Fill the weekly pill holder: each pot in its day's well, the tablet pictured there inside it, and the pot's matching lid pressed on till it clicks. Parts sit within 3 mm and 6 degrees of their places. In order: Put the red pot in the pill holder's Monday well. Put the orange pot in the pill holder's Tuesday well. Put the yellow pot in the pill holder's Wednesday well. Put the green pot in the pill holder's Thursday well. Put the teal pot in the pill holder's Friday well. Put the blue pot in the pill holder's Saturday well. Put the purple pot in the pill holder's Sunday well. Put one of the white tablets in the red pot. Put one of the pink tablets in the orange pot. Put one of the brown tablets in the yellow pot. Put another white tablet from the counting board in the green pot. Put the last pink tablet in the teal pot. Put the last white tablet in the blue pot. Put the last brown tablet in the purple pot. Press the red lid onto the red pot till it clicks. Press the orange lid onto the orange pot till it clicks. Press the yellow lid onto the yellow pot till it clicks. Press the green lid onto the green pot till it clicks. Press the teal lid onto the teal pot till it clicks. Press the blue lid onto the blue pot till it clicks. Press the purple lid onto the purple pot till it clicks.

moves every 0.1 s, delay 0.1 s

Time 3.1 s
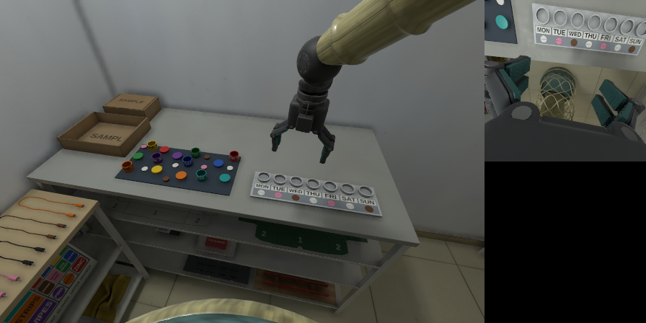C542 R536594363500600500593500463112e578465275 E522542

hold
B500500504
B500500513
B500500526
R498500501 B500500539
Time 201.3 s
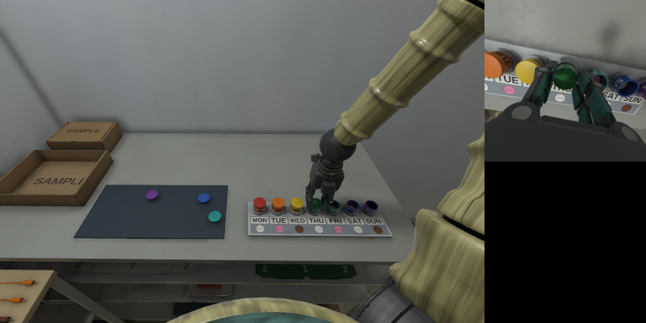C542 R559644362500600500599500490039e589475327 E476542

hold
hold
R500506500
R500501500
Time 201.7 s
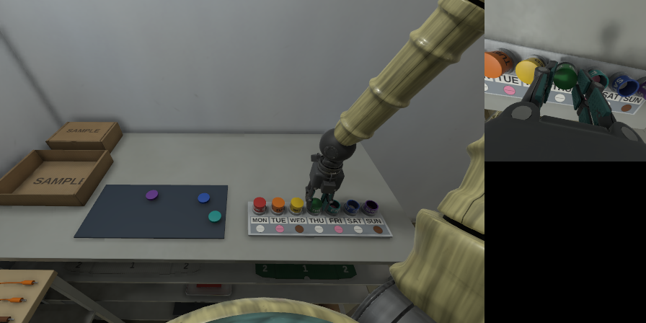C542 R559644362500600500600500490039e589475327 E476542

R500500500
R500500500500500500510
R499500500500500500508
hold
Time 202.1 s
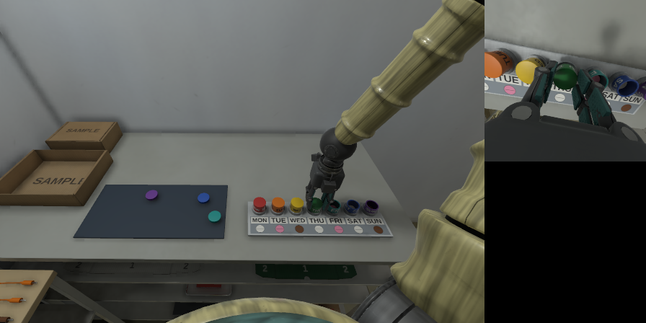C542 R559644361500600500599500490043e590475326 E476542

hold
R500498499
R499490499
R496483499
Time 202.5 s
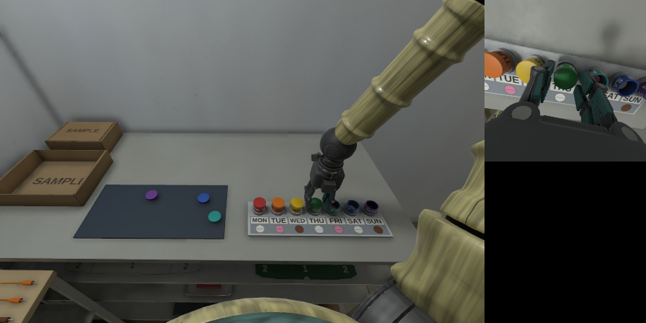C542 R559643361500600500599500490047e591475325 E476542

R485482498e503493486
R473486497e489493496
R459493497e472493507
R451498496500500500508e459494514
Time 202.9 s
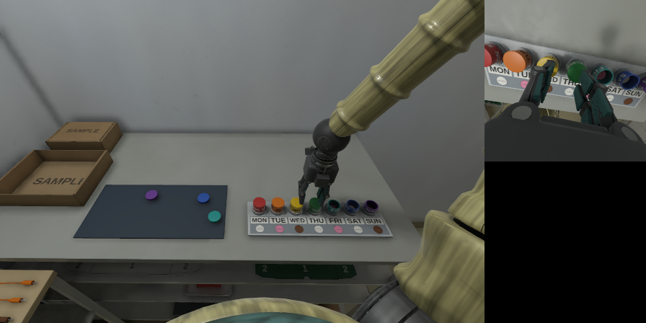C542 R551636360500600500599500490047e590472320 E476542

R448500495e455495515
R447499495e456497513
R447500495e457498511
R447500495e459500510
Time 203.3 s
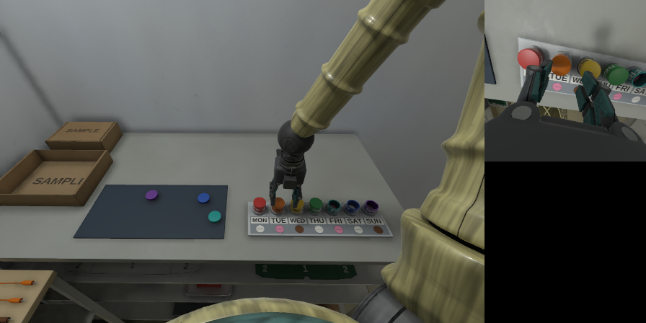C542 R528636358501600500599499490055e570469326 E476542

R447500495e461501508
R447499495e462501507
R447499495e463503506
R447500496e464504505
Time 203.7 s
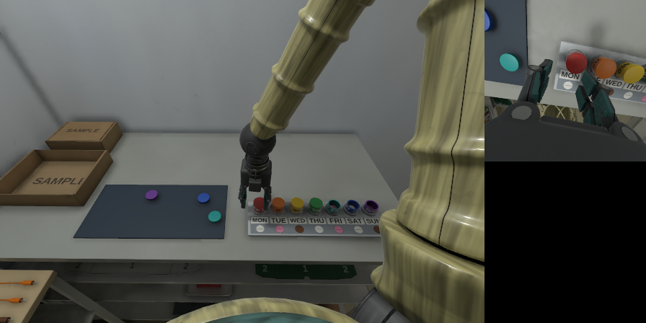C542 R505636355501600500599499490055e551469329 E476542

R448500496e466505504
R452500496e469505504
R460504496e471506504
R468509497e473509506
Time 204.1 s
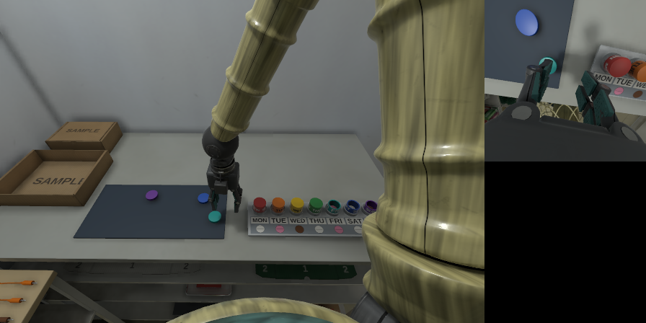C542 R484637353500600500599500490055e534470331 E476542

R480517499e474511508
R490522500e474513510
R496520500e480511508
R499513500e487507505
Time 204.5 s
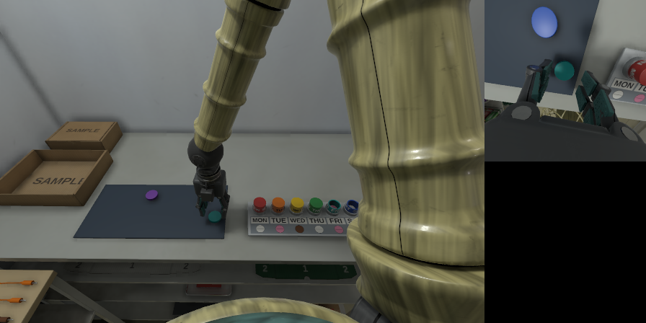C542 R476644352500600499600500490055e522475334 E476542

R500505500501500500500e494503502
Re498501501
R500500500
hold
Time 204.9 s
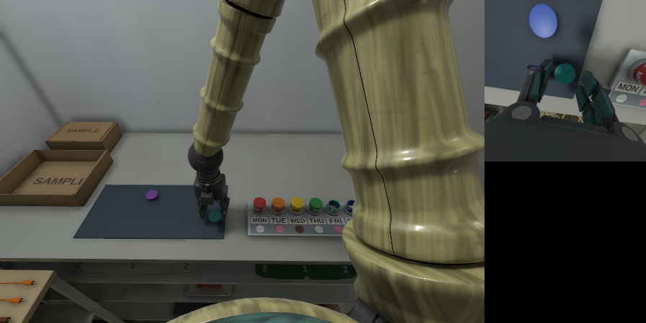C542 R476647352500600500600500490055e518477335 E476542

hold
hold
R500507500
R499513501
R498513501
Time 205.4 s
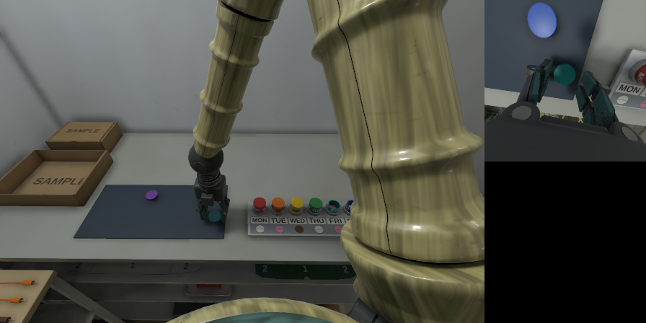C542 R476649352500600500600500490055e517478336 E476542

R499509500
hold
R500501500
R500500500
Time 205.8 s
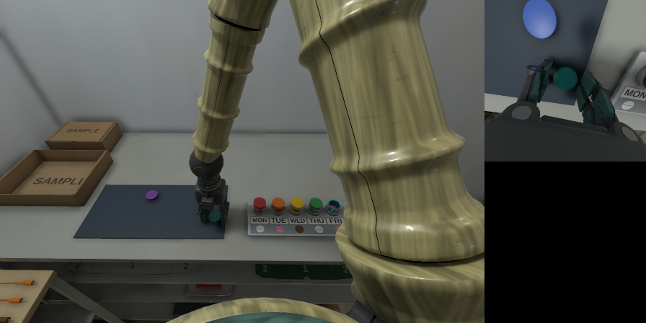C542 R476652352500600500600500490055e513480337 E476542

R500500500500500500460
R500499500500500500460
R500499500500500500460
R500500500500500500461
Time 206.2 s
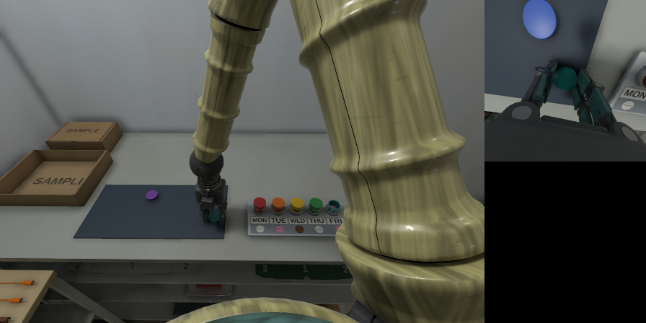C542 R476652352500600500600500490039e513480337 E476542

hold
hold
R500495499
R500486499
R506475500
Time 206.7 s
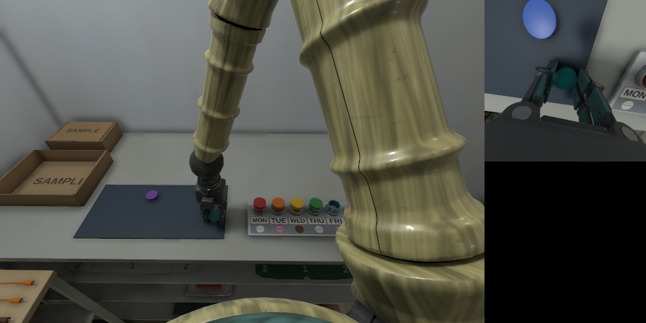C542 R476651352500600500600500490039e514480337 E476542

R516466501
R530468502
R543480503e552487492
R550491503e548493496
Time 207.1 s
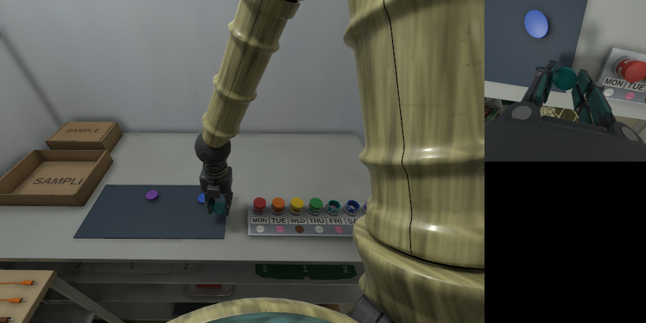C542 R483639353499600500600501490039e530472332 E476542

R552497504
R552500504
R553501503
R553500504500500499500e541499494
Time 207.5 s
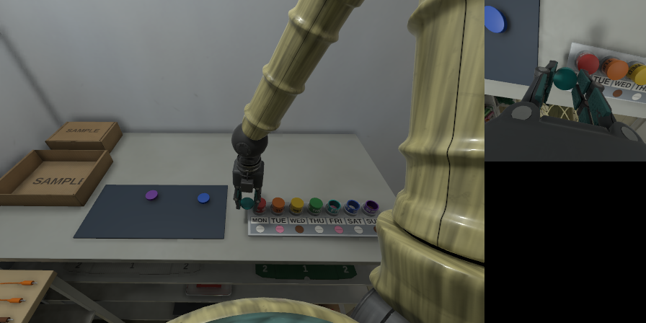C542 R505636355499600500599501490039e550469330 E476542

R554500504e544501493
R554501504e542501491
R553500504
R553500504
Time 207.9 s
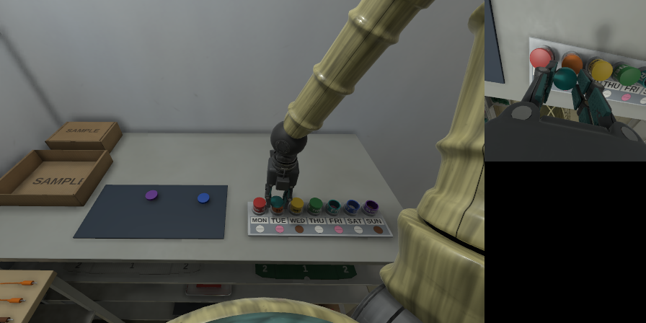C542 R528636357499600500599501490039e570469327 E476542

R553500504e543504485
R553501504
R553501504
R549501504500500499500
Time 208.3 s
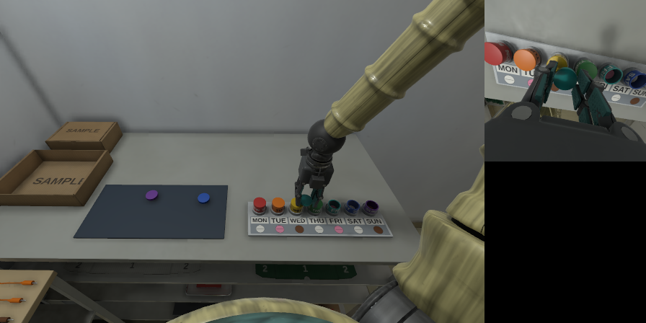C542 R551636359499600500599501490039e591472320 E476542

R543502503e514500488
R535503503e496495495
R526503503e490495501
R517505502e487497506
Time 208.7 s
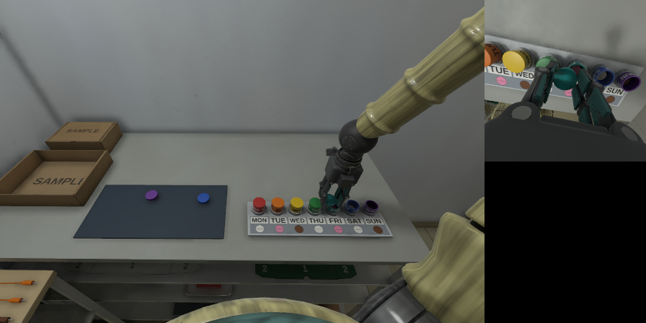C542 R570638361498600500599502490039e601473314 E476542

R508508501e484500512
R502508501e487501511
Re493500506
hold
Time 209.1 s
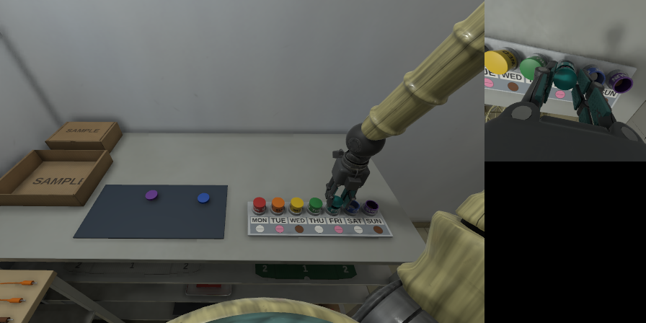C542 R575640361500600500600500490039e596472317 E476542

hold
hold
hold
hold
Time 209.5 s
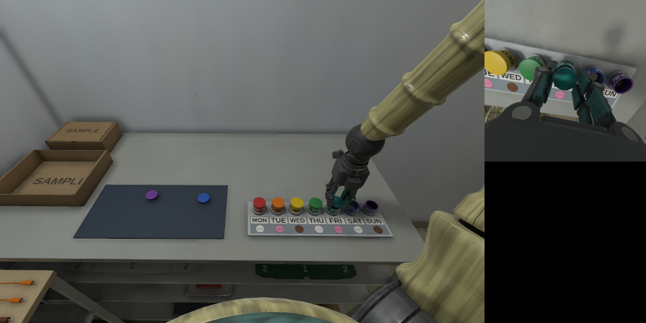C542 R575641361500600500600500490039e595472318 E476542

hold
R499499499
hold
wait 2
R500501500
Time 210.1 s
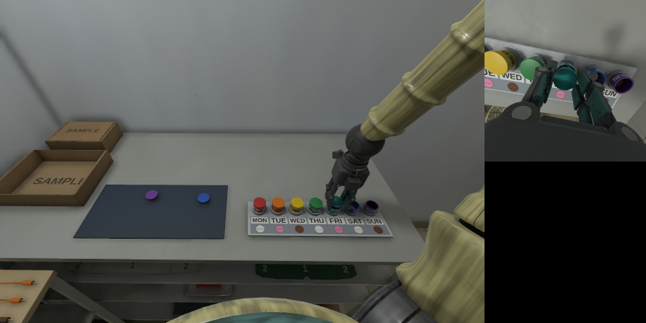C542 R575641361500600500599500490039e595472318 E476542

R500504501
R499506501
R499507500
R500508499
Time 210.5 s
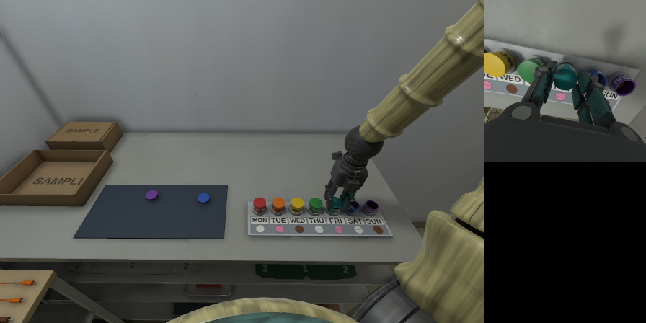C542 R575643362500600500600500490039e594473320 E476542

R500508499
R500509499
R500511500
R500512500
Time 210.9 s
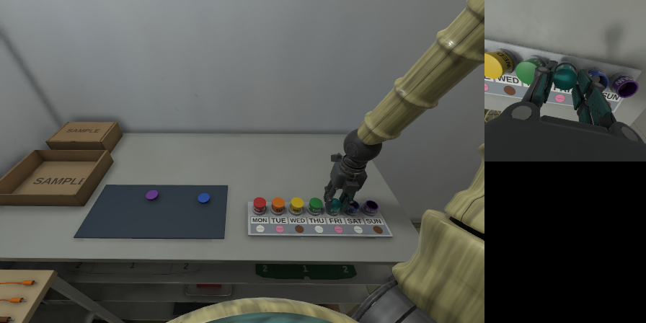C542 R575644362500600501600500490039e593474323 E476542

hold
hold
R500506499
R500501499
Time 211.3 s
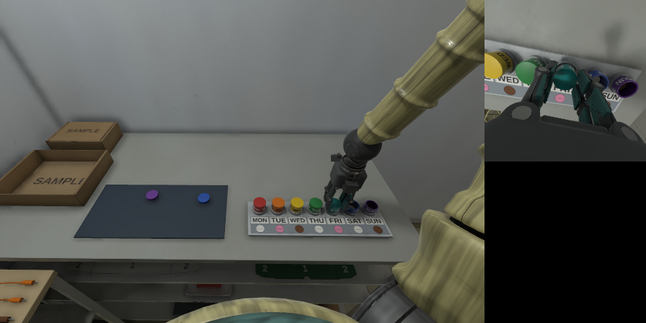C542 R575644362500600500600500490039e593474323 E476542

R500500499
R500500499500500500510
R499500499500500500508
hold
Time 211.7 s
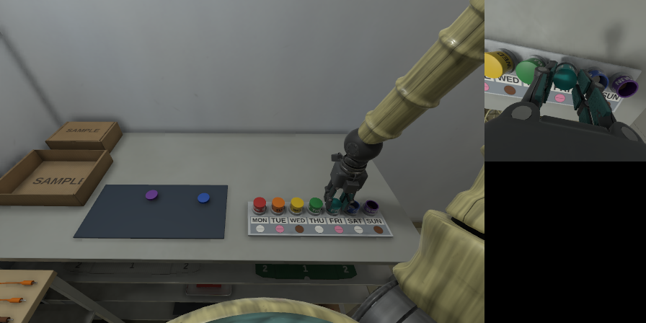C542 R575644361500600500600500490045e593473322 E476542

hold
R500498500
R499490500
R495482501
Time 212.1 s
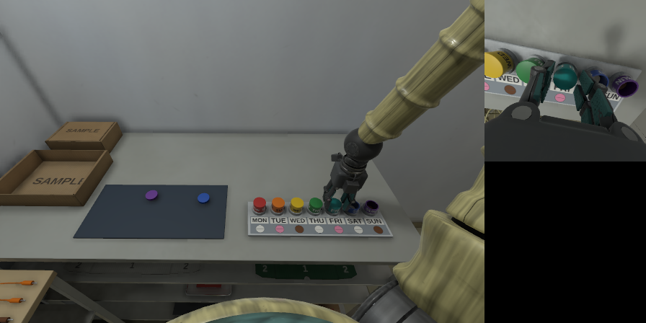C542 R575643361500600500599500490047e593473322 E476542

R484481501e500492486
R471486502e488493496
R458493505e472494509
R449498506e462496517
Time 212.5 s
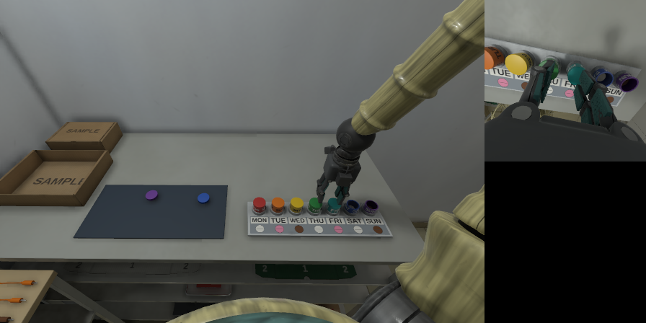C542 R566636362500600500599500490047e591470317 E476542

R446500506e460498519
R446500505500500500507e461499517
R446499505e462500515
R445499505
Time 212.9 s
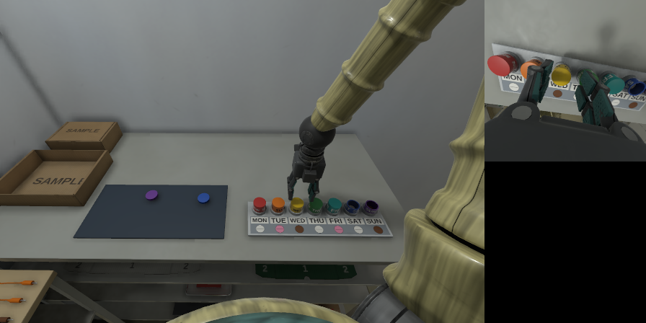C542 R542636364501600500599499490054e573468324 E476542

R445500506
R446500505
R446499506
R446499506
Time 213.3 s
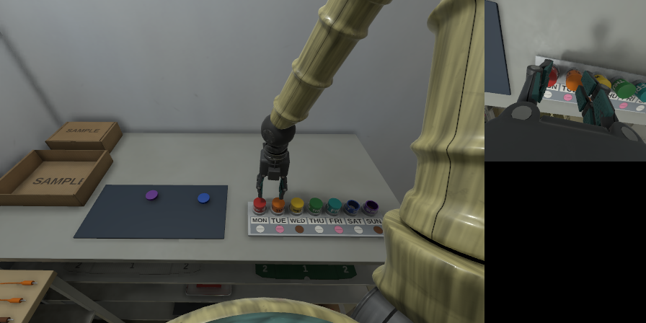C542 R518636366501600500599499490054e555469329 E476542

R445500506e470507508
R445500506e471507508
R446500506e469507507
R446499506e469507506
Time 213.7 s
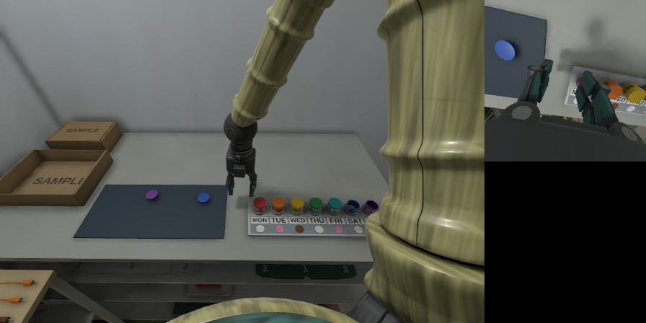C542 R495636368501600500599499490054e539471332 E476542

R447499506e470508505
R450500506e471509505
R458504505e474510505
R467508504e477511507
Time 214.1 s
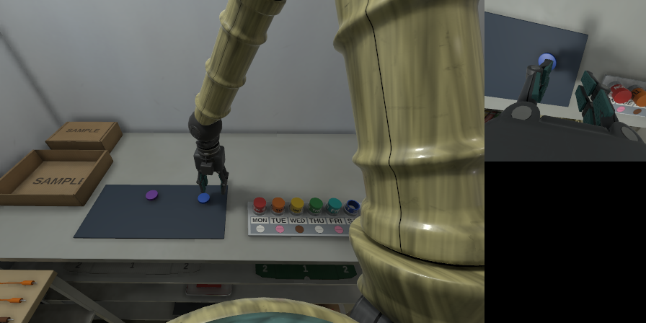C542 R472636370501600500600499490054e524475334 E476542

R478516502e479513509
R489523501e481515511
R496521501e487513509
R499513501e493508506
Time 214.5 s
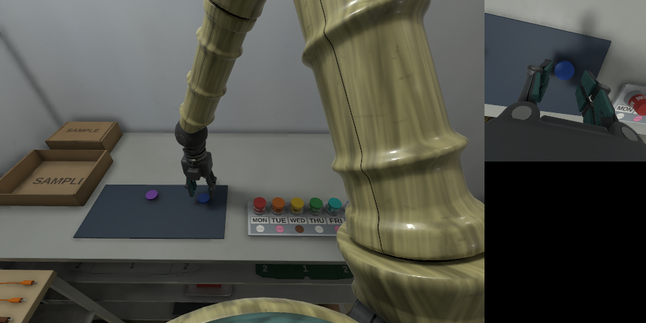C542 R464644371500600499599500490054e514480337 E476542

R500506500e497503503
Re499501501
hold
hold
hold
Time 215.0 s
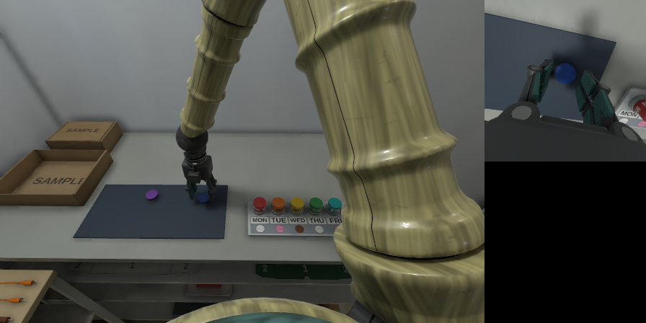C542 R464646371500600500600500490054e512483339 E476542

hold
R500506500
R499512501
R499513501
R500510500
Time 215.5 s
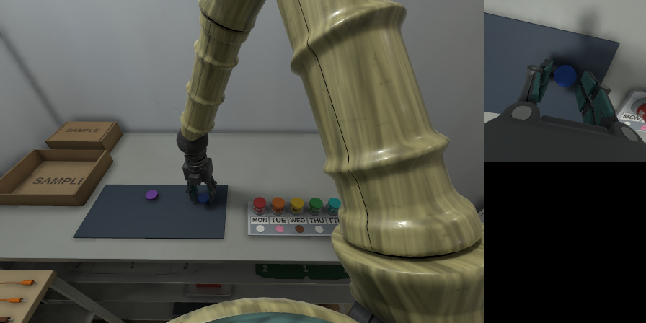C542 R464650371500600499600500490054e511484340 E476542

hold
R500501500
hold
R500500500500500500460
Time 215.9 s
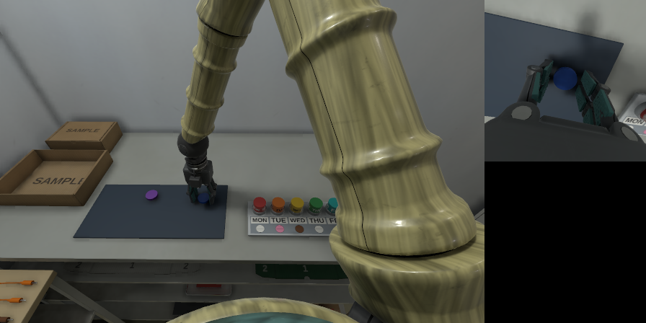C542 R464652372500600500600500490054e509486341 E476542

R500500499500500500460
R500499499501500500460
R500499500501500500461
R500500500500500500500
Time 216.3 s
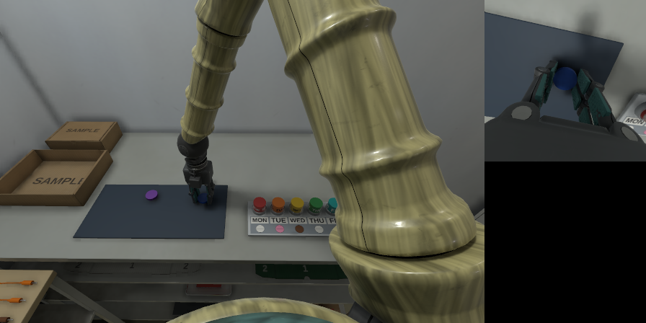C542 R464652371500600500600500490039e508486341 E476542

hold
R500495500
R500485500
R507474498
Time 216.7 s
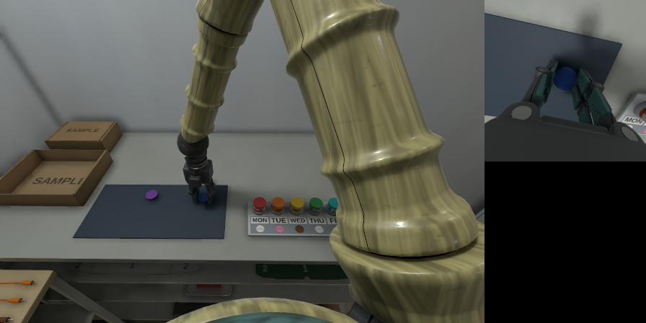C542 R464650371500600500600500490039e509485340 E476542

R518465497e534477487
R531468497
R544480496
R551491495
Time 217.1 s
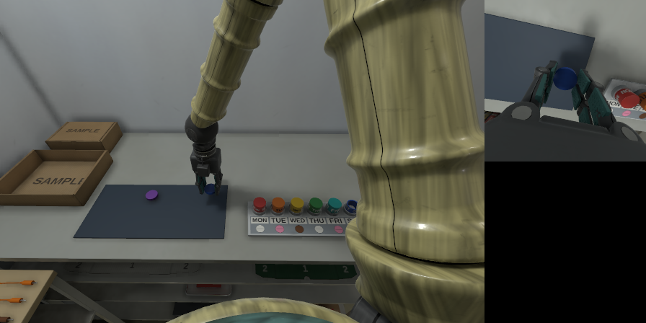C542 R474637371499600501600501490038e522476335 E476542

R553497495
R554500495
R554501495e536494497
R554500495e538495496
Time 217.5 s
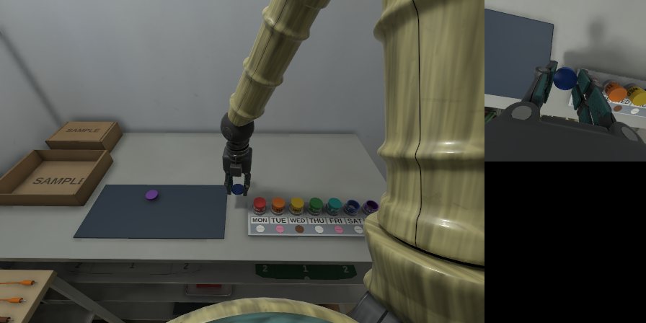C542 R498636369499600500600501490038e538471332 E476542

R555500495e536495493
R554500494e535496491
R554500494e535497491
R554500495e535497490
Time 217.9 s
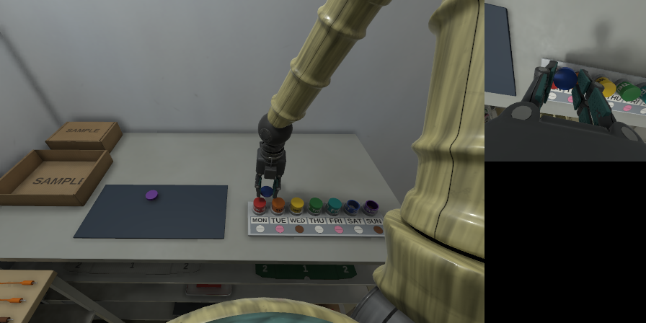C542 R521636367499600500600501490038e556469330 E476542

R554500495e536498489
R555500495e537500487
R555500495e537501485
R554500495e537502484
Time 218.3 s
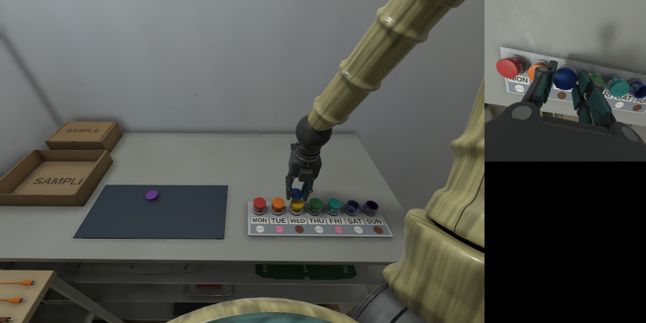C542 R545636365499600500600501490038e574469325 E476542

R554500495e537502482
R555500496499500499500e537503481
R554501496
R551501496e521501485
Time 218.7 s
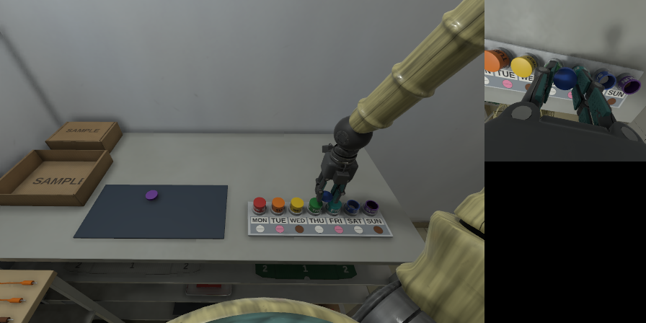C542 R569636363499600500600501490038e593470317 E476542

R545501496e507498490
R536502498e498497496
R528503499e495498501
R519505499e494500506
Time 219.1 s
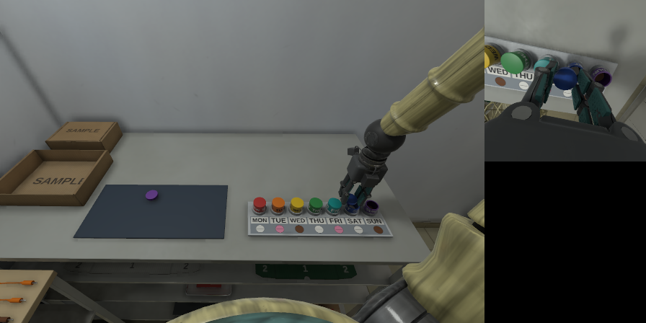C542 R587637361499600500600501490038e601471311 E476542

R508508500e494502510
R501507500e495503510
R499503500e498501505
R500500500e500500501
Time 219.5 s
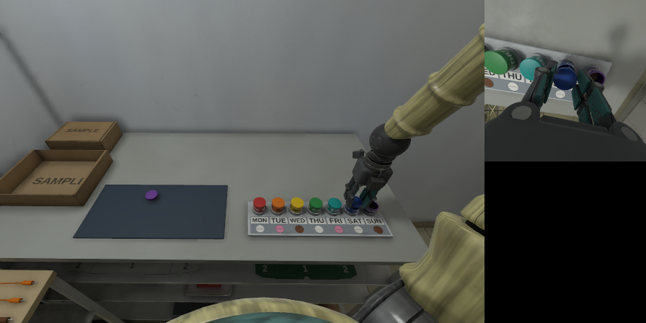C542 R590640361500600499600500490038e599472314 E476542

hold
hold
hold
R499502500
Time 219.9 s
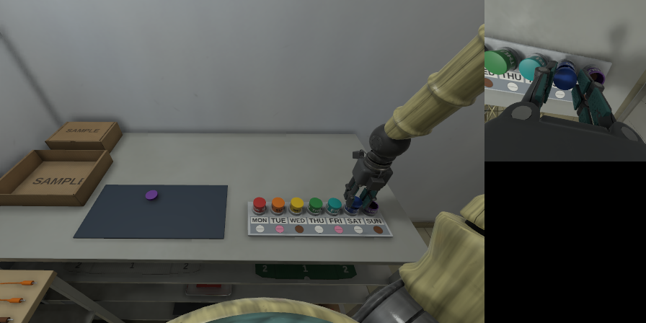C542 R591640361500600500600500490038e599472315 E476542

R499504501
R499506501
R500507500
R500508499
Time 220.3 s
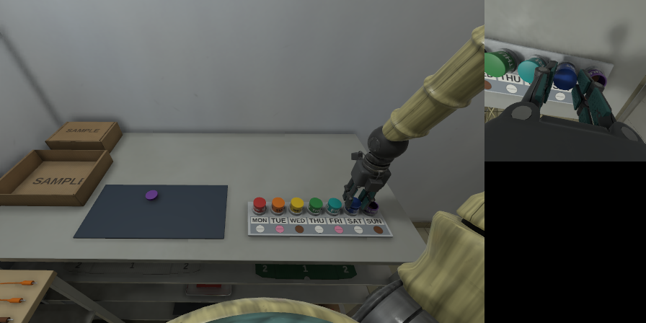C542 R590643362500600499600500490038e598473317 E476542

R500507499
R500510500
R500512500
R500512500
